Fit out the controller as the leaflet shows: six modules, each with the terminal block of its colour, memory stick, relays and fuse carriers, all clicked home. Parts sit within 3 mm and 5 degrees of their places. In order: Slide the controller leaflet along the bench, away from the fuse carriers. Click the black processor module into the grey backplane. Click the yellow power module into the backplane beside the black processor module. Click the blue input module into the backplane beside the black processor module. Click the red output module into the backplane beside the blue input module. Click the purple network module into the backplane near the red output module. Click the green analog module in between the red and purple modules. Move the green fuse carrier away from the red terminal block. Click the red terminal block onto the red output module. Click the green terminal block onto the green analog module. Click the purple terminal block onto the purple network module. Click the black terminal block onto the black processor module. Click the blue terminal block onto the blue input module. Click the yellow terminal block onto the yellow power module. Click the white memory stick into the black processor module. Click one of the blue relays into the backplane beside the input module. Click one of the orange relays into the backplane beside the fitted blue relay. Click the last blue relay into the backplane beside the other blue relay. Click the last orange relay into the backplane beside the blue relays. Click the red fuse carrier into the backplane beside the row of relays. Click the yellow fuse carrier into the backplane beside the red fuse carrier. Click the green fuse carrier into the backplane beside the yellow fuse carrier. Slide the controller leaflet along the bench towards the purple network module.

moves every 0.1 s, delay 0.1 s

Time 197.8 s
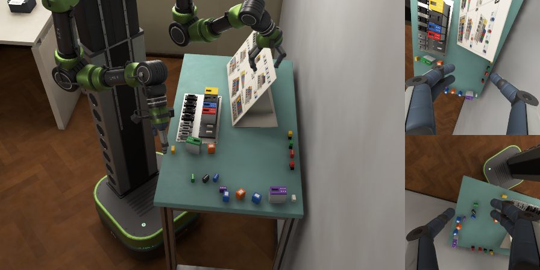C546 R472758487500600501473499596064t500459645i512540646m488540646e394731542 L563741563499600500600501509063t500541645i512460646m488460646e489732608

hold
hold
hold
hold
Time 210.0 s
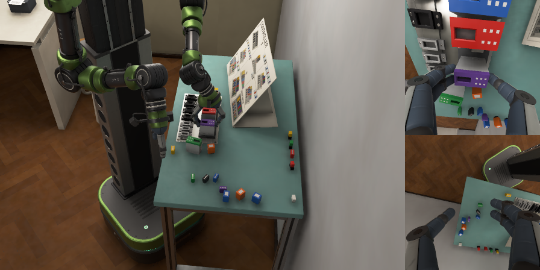C546 R471758484500600500477500597064t500459645i512540646m488540646e397731541 L511808558496599485599502490054t500534644i512463646m488463646e494721648

L498474498501491500500t500513501i500488500m500488500
L496470495501482500500i500491500m500491500
L494473492500469500500i500495500m500495500
L491479489500460501500t500504501
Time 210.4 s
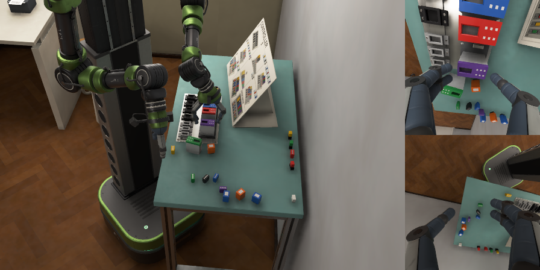C546 R471758483500600500477500597064t500459645i512540646m488540646e397731541 L511801558497599485600502498073t500544645i512454646m488454647e496721648

L490486488499454503500
L490490486497451504500
L490493487495451505500
L490495487493451507500
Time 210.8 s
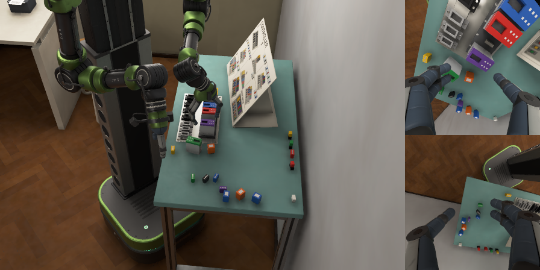C546 R471758483500600500477500597064t500459645i512540646m488540646e396731541 L508796554503599483590505544078t500548646i512453646m488453647e498725640

L491496488490452509500
L492497489489453510500
L492498490488453511500
L492499490489453512500
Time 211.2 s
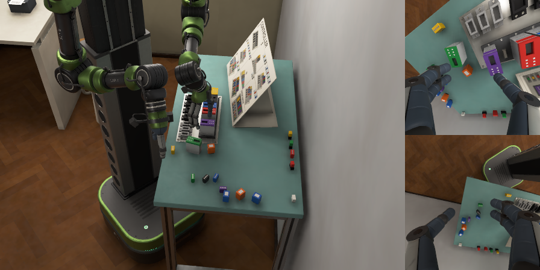C546 R471758483500600500477500597064t500459645i512540646m488540646e397731541 L505794549505597475553518583078t500548646i512453646m488453647e496727634

L492500490491453513500
L492500490493453513500
L493500490496453514500
L493500489499452514500
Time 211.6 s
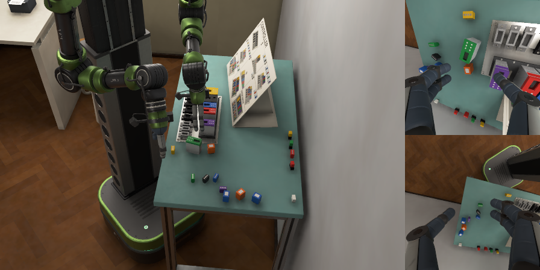C546 R471758483500600500477500597064t500459645i512540646m488540646e397731541 L503794546508594468500532595078t500548646i512453646m488453647e493728632

L493501489502453515500
L493503489506453515500
L493504488509454514500
L493506487512454514500
